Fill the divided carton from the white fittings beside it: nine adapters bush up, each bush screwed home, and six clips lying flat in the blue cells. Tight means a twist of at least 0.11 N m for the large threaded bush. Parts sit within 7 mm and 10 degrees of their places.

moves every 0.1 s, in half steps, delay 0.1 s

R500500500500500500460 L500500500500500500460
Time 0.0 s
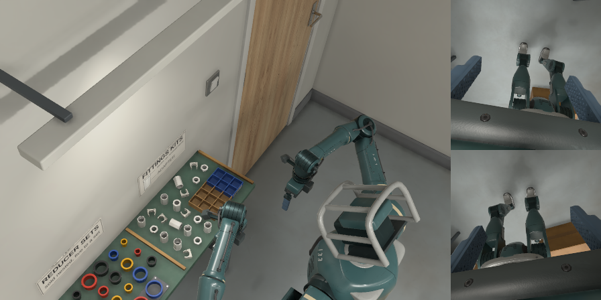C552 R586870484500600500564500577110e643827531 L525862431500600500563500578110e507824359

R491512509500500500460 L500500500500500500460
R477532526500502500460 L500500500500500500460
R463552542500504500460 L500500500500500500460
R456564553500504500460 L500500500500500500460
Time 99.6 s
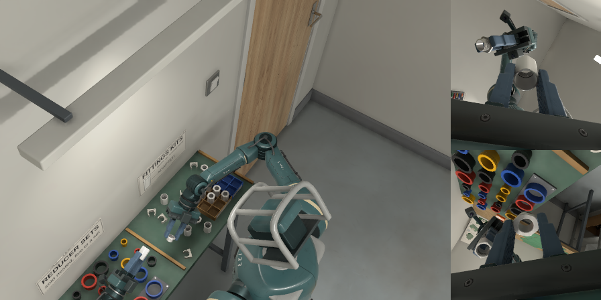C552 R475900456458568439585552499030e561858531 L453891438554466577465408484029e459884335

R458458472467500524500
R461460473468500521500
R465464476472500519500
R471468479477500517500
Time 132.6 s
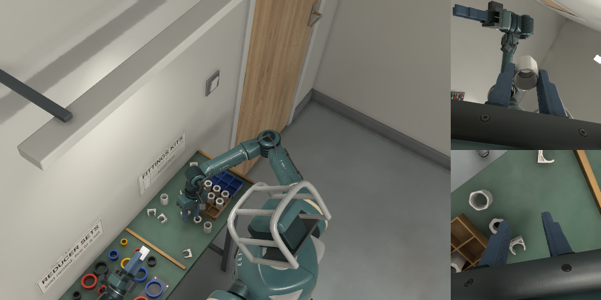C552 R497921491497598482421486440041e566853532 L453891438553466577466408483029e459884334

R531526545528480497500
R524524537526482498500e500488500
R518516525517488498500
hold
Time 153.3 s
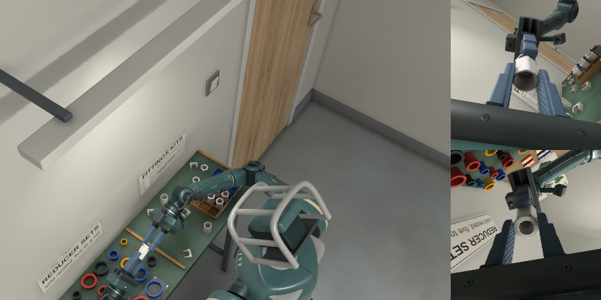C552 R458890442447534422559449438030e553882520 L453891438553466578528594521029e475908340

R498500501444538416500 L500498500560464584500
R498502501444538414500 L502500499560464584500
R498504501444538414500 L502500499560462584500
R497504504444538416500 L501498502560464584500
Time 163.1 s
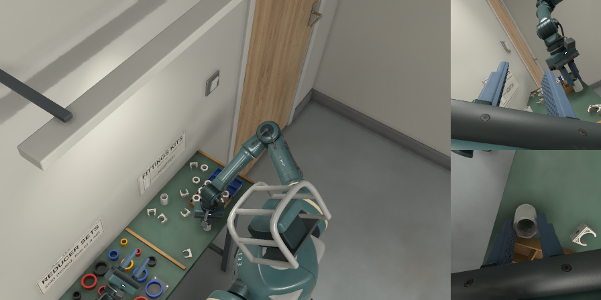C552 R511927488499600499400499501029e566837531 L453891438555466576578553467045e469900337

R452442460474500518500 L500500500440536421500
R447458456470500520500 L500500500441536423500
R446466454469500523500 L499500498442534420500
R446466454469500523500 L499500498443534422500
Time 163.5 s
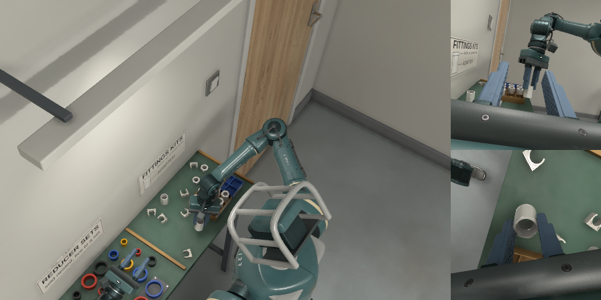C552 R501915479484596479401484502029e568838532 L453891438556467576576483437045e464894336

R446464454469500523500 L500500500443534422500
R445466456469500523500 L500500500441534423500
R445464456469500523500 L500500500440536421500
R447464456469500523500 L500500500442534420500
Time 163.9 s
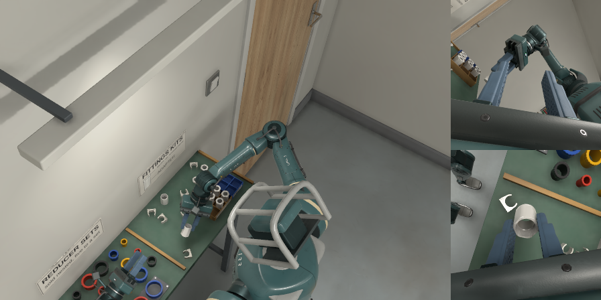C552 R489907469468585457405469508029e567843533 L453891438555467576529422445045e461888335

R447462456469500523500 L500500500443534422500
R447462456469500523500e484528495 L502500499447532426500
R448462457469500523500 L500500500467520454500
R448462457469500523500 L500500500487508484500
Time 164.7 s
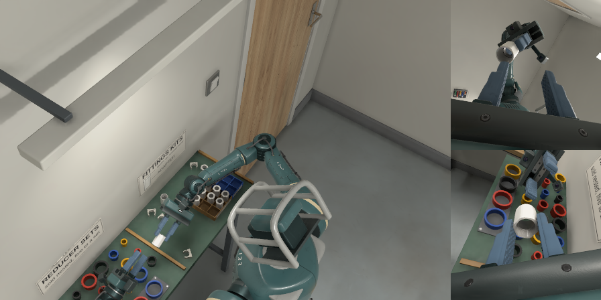C552 R466890450447543427420448528029e559861529 L453891438556467576467407484045e459884336

R481484485487500509500
R493494495
hold
hold
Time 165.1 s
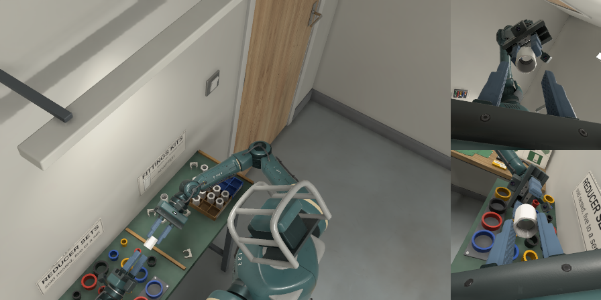C552 R462887447445534424423445532029e558865528 L453891438556467576467407483045e459884336

R490510485500502500500
R479518468501502502500
R473518462501502502500
R475516466 L500500500500500500480
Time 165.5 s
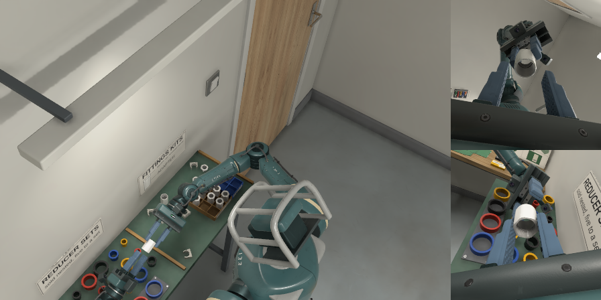C552 R459889443444533425423445533029e552865525 L453891438556467576467407483045e459884336

R487508480 L500500500
R497502495
hold
hold
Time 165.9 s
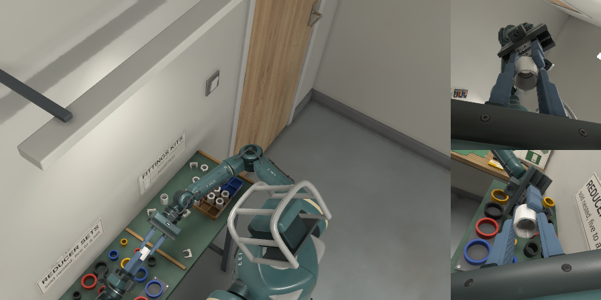C552 R457891439443533425424444533029e550865524 L453891438556467576467407484029e459884336

R501502502 L500500500500500500495
hold
R501500502500500500512
L499498498
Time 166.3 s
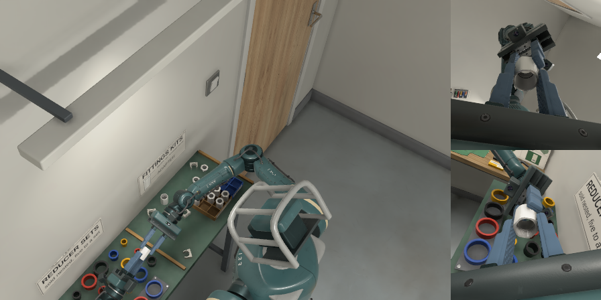C552 R457891440443533425424444533031e550865524 L453891438556467576467407484029e459884336

R500500500
hold
R502498504
R518492526502500499500
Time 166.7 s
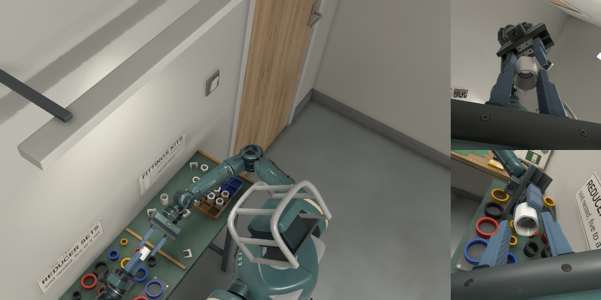C552 R457891440443533425424444533041e550865524 L453891438556467576467407484029e459884335

R534488552503500496500
R542502580513498491500
R543524595524496485500 L502500504
R540538601529496482500 L512500519
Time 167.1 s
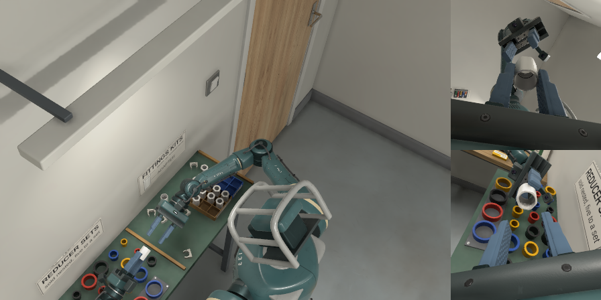C552 R466892456446544428420446527041e561861530 L453891438556467576467407484029e459884336

R539542604531494481500 L527500538502498499500
R540544606532494479500 L538500555
R540544606532496479500 L543500563
R539542604532496479500 L544500567500498500500
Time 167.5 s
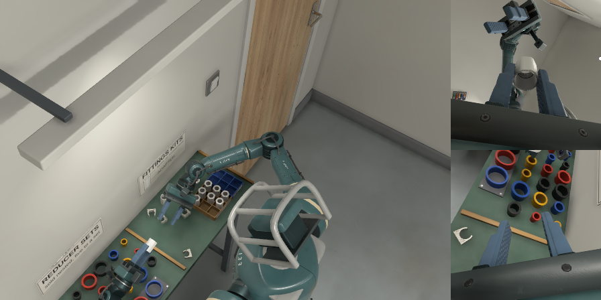C552 R474901479457567439412454512041e569855533 L461891449555466576467407482029e458888341

R539542604533496480500 L544500565
R540542606533496480500 L540500558500498500500
R540540606532494479500 L531500545
R541540607532494479500 L518500525499498498500
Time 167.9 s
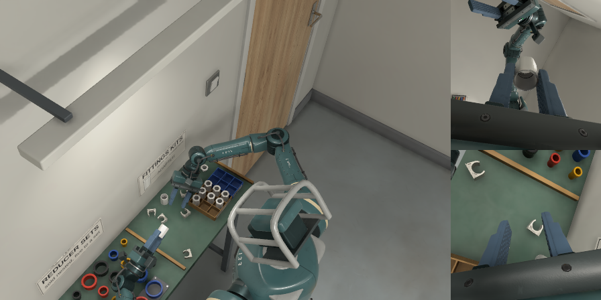C552 R483911502471585457406467499041e573852534 L469891462554466577467407482029e459892349

R540540606533496480500
R540538606533496480500
R541538607533496480500
R538538607530496480500
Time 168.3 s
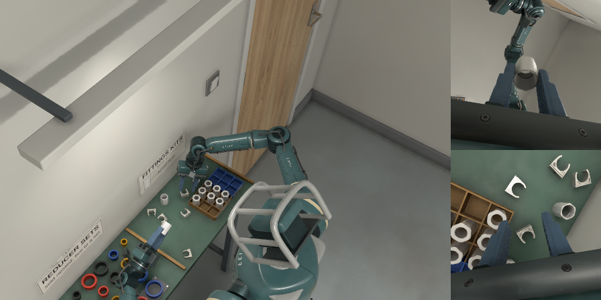C552 R492919525485596478402483489041e574850534 L470891463553466578466408482029e459892350

R539536604530496480500
R535532592529496482500
R529526575525496487500e488496499
R516514543514498493500
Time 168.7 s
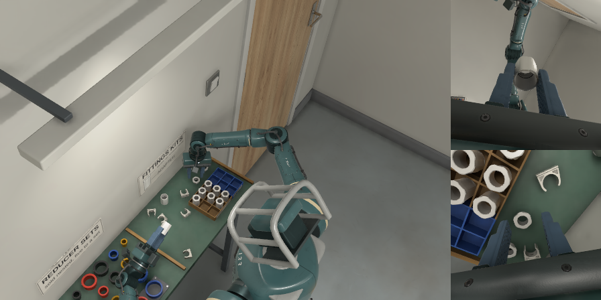C552 R500926546499600498401499484041e571850534 L470891463553466578466408482029e459892350

hold
R500500500
hold
R500500500
hold
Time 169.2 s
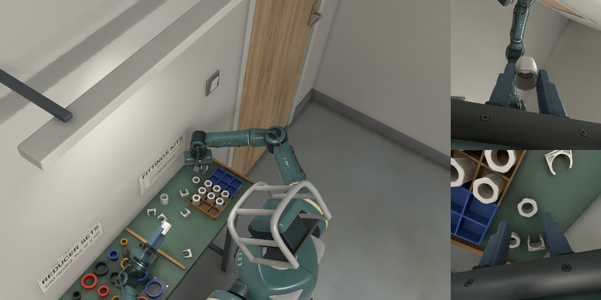C552 R500927548500600500401500484041e571850534 L470891463553466578466408482029e459892349

hold
R497498499
hold
R498500501
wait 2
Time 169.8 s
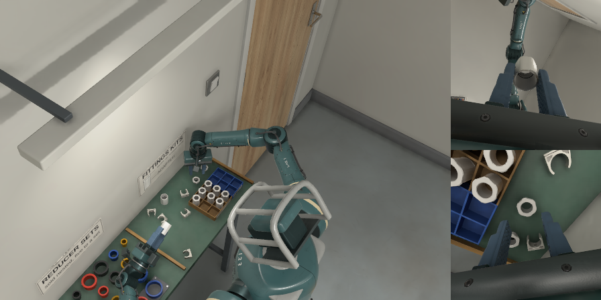C552 R500927548500600500401500484041e571850534 L470891463553466578466408482029e459892349

R499514498
R499530498
R499544498
R500550500499500498500
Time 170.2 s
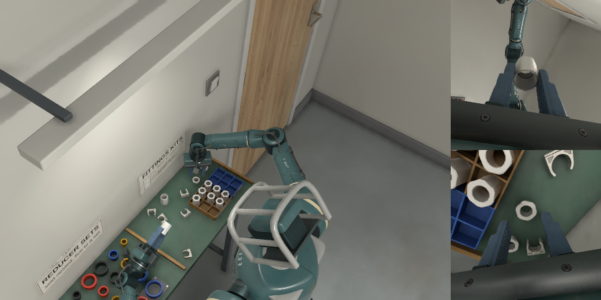C552 R500932547500600500401500484041e570853533 L470891463553466578466408482029e459892349

R498544501
R497534499
R500520500
R501508502500500500485
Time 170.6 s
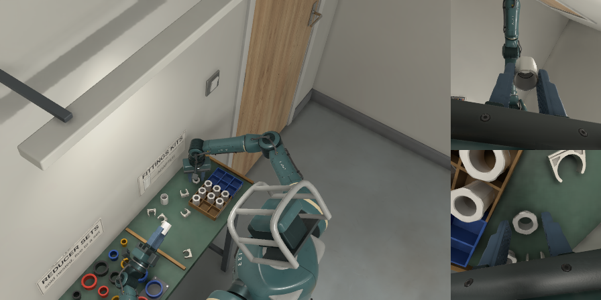C552 R499940547500600499401500484041e567856533 L470891463553466578466408482029e459892349

R500504500
hold
R500502500
hold
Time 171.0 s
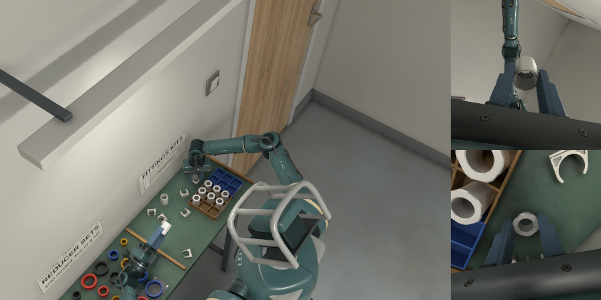C552 R499940547500600499401500484030e567857533 L470891463553466578466408482029e459892349

hold
R500502500502500499495
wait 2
R502472499
R501438497498500501500
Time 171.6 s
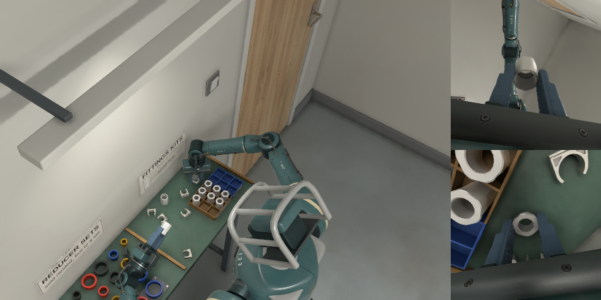C552 R499940547501600500401501484030e568856533 L470891463553466578466408482029e459892350

R497412490496498505500
R494406476493496508500
R487426455485494515500
R481448433477492521500e530486505
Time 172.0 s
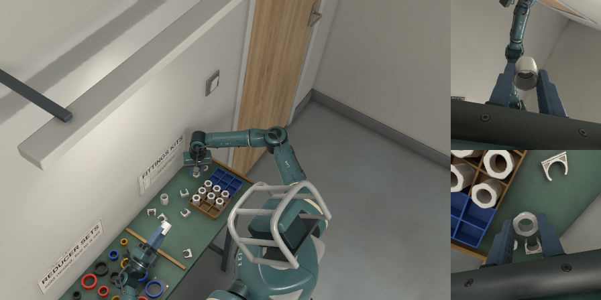C552 R498921543496600496402495482030e574849534 L470891463553466577466408482029e459892350

R477464426473492526500e530496505
R477468426473492526500
R479470425473492526500
R479468423475490525500
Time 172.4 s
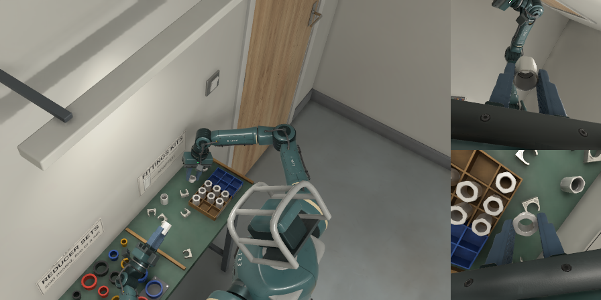C552 R494913527479595476406474479030e580849535 L470891463553466577466408482029e459892349

R479466425475490525500
R478466424473492526500
R479466425473492526500
R480466424475490525500
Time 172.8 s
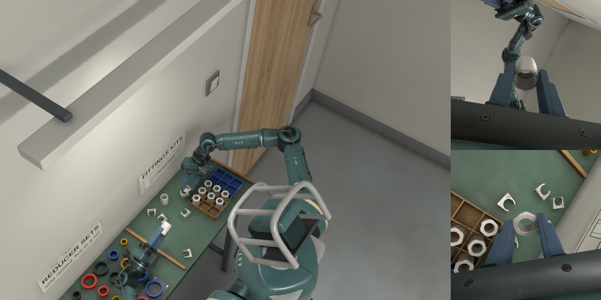C552 R489906511464583457414452481030e584852535 L470891463553466577466408482029e459892349

R481464426475492525500
R481464426475492525500
R481464426475490525500
R480464424473490526500
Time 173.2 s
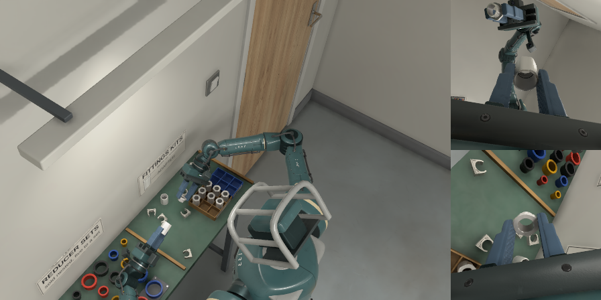C552 R485898494453565440426434486030e585856535 L470891463553466577466408482029e459892349

R481464426473492526500
R483464430475492525500
R485466438478492523500e486522496
R488472447483494518500
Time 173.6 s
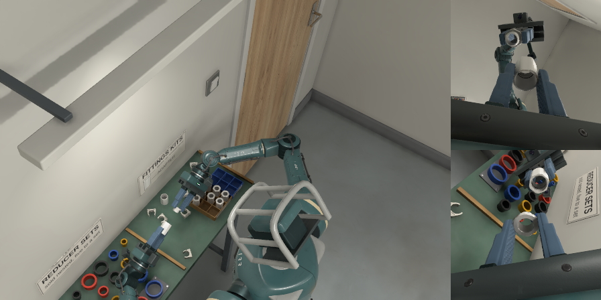C552 R481890478447542426441420496030e583862534 L470891463553466577466408482029e459892349

R494486472489496510500
R498496492
hold
hold
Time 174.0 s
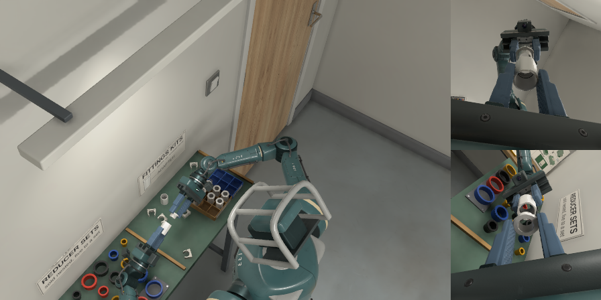C552 R480887473447534422446416500030e582864534 L470891463553466578466408482029e459892349

hold
hold
R502502499
hold
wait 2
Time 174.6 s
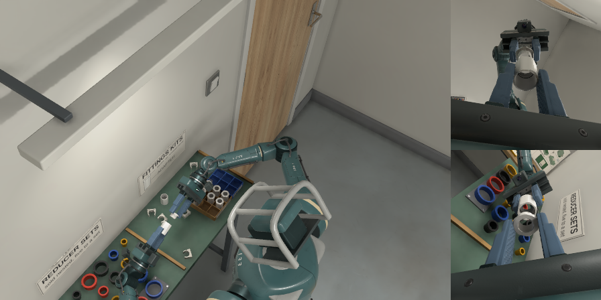C552 R480887473447534422446416500030e582864534 L470891463553466577466408482029e459892349

R493502490
R485506481
R484508479
R486508482
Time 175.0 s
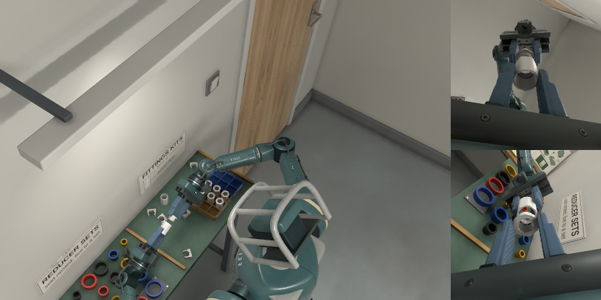C552 R478888470447534422446416500030e579865534 L470891463553466578466408482029e459892349

R489506483
R491504487
R494504492
R496502493499502498500 L504498503505498504500
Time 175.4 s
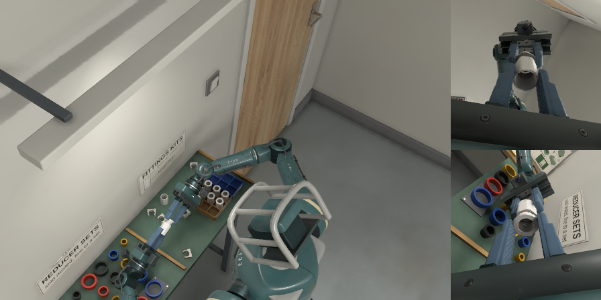C552 R476889468447534422446416500030e577865533 L469892462553466578466408482029e459892349

R497502495496504493500 L505498504517490523500
R497502495491506487500 L506496506531480547500
R500502496484510479500 L502496504546472566500
R500502496480512470500 L504496503555466579500
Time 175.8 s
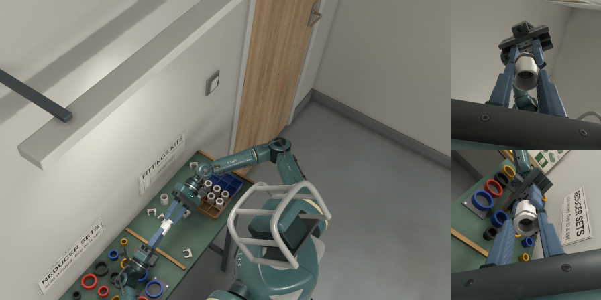C552 R476889467446534423438422509030e577864533 L469891463553466577500409460029e461895349

R500502496477514465500 L504498503558462585500
R500502496477514465500 L504498503561462585500
R501500497477514465500 L504498503561462585500
R501500497477514465500 L504498503559462586500
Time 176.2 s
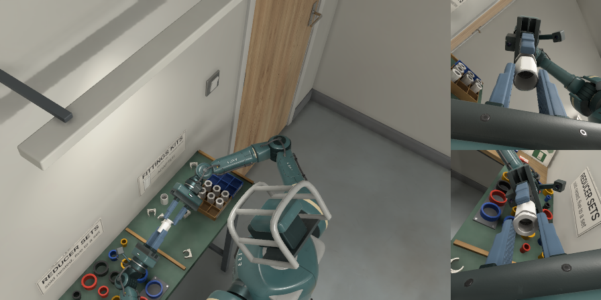C552 R476889467446534423423443528030e576862534 L470891462553465577562454437029e466901350

R500502496477514465500 L502498504558462585500e529532507
R500502496477514465500 L502498504559462586500
R500502496477514465500 L502498504559462586500
R500500496477514465500 L502498504559460586500
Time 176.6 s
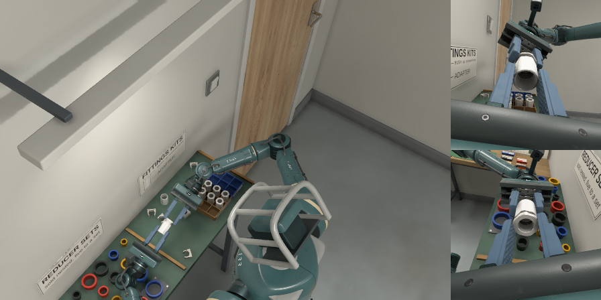C552 R475889468446534423416470545030e575859534 L470891462554466577584529454029e472908351

R500500496477514465500 L502498504560460584500
R502502495477514465500 L501500502560462584500
R500502496475514466500 L502500504560460584500
R501502497475516466500 L502500504561460585500
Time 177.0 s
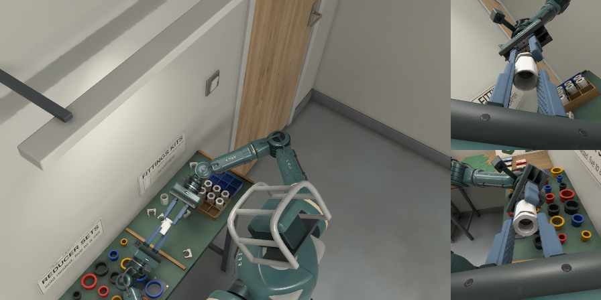C552 R475889467447534423418501557030e575856534 L470891462554466577552586502029e478913354

R501500497477516465500 L502498504560460584500
R501502497477514465500 L499500503560460584500
R500502496478514467500 L499500503561460585500e536524526
R501502497477516465500 L499500503559460586500
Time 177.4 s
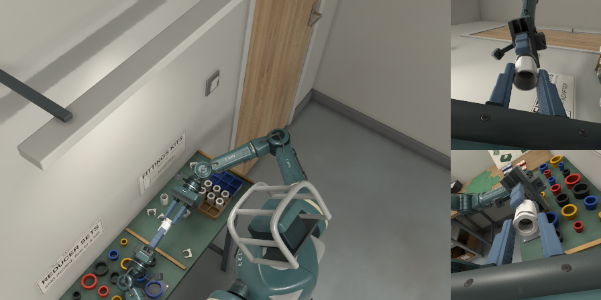C552 R475889467447534423429531563030e574853534 L470891462553466577486586548029e485918359

R501502497477516465500 L500500504559460586500
R501502497477514465500 L499500503560462584500
R501500497477514465500 L499500503560462584500
R501500497477514465500 L499500503561460585500
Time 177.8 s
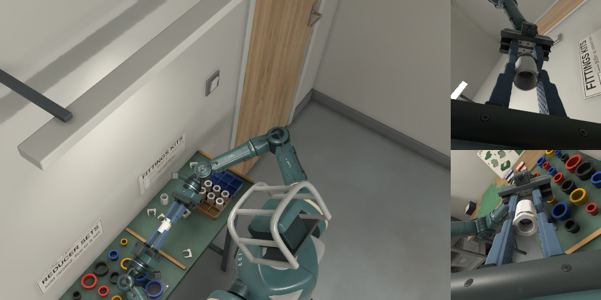C552 R475889467447535423448559562030e573850534 L470891462554465577429531563029e491921364

R501500497477514465500 L499500503559460586500
R501502497475516466500 L497500504558460585500
R501502497476516467500 L497500504558462585500
R501500497478514467500 L497500504559460586500e525506530
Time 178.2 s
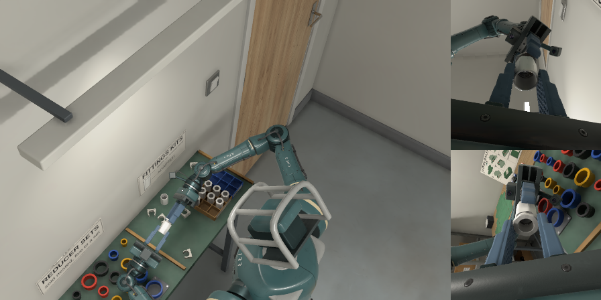C552 R475889467447534423472580554030e572848534 L470891462554466577418456537029e495923369

R501500497477514465500 L497500504561460585500
R501500497477514465500 L499500503559462582500
R501500497482510474500 L499500503550466573500
R501500497488508481500e494482497 L499500503541472560500
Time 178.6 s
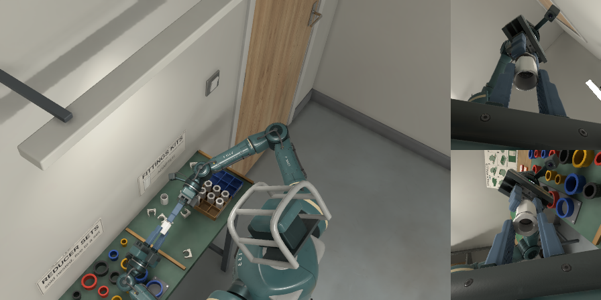C552 R475889467447534422497591542030e571845534 L470891463554465577457410489029e499923374

R503500496493504490500 L499500503522484533500
L498500501507494512500
R501498497
L499500503500498500500
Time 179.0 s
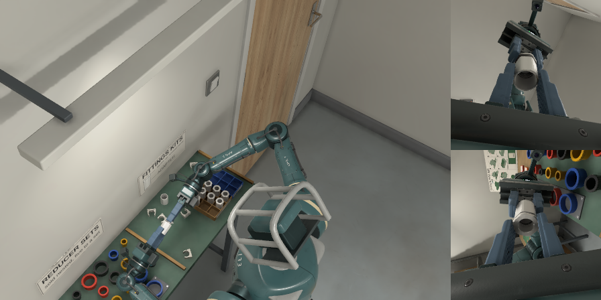C552 R475889467447534423502592539030e571843533 L470891463554466577472407477029e499924375

R501500497500498500512
hold
hold
hold
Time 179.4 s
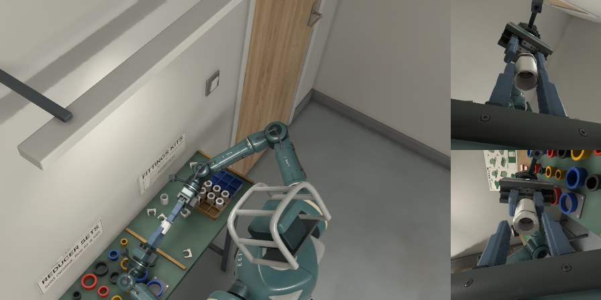C552 R475889467447534422502592539042e571843533 L470891463553466577472407477029e500924376

R501498502504498503510 L500500500497502495500
R501500502517490523500 L500500500482510475500
R500500500532480548500 L499502498466520452500
R500502500544470567500 L500502500454530434500
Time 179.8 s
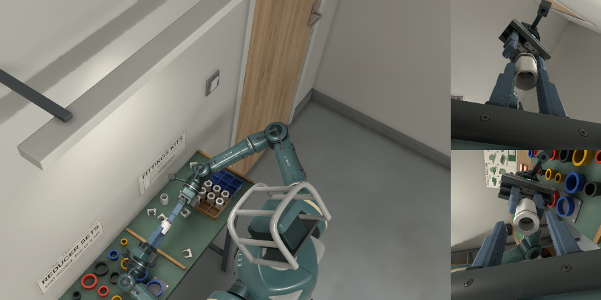C552 R476889467447534422482585550052e572845534 L470891463553466578454412493029e499924374

R498502501555464578500 L502500499447534422500e489492483
R499502503557464583500 L500500500442536415500
R499500503558464585500 L502500499442538415500
R500502500558462585500 L502500499442538415500
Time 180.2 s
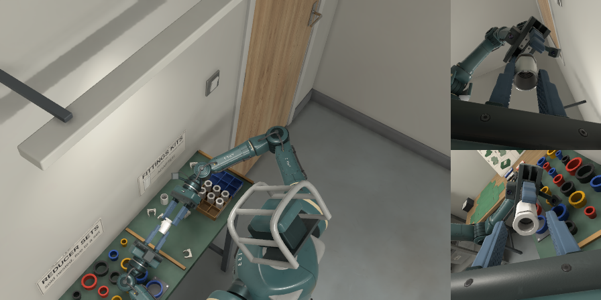C552 R475890467447535423428531563052e573852534 L470891463553465577417460539029e495923370

R498500501558462585500 L500500500442536415500
R498502501558462585500 L500500500441536414500
R501502502558462585500 L499498498441538414500
R501500502557462583500 L499498498442538415500
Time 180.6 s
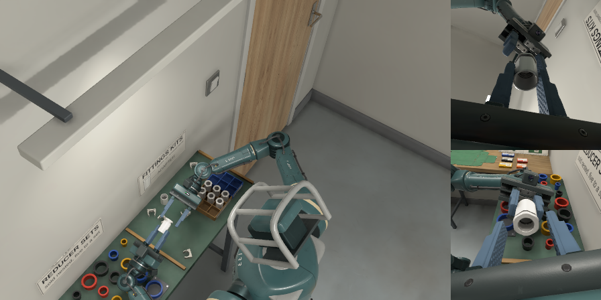C552 R475890467447535423418455536052e575859534 L470891463553465577432537563029e490921364

R498500501558462585500 L500500500440538416500e478490480
R497502499558462585500 L500500500440536416500
R500500500558462585500 L500500500442536415500
R502500499556462586500 L502500499442538415500
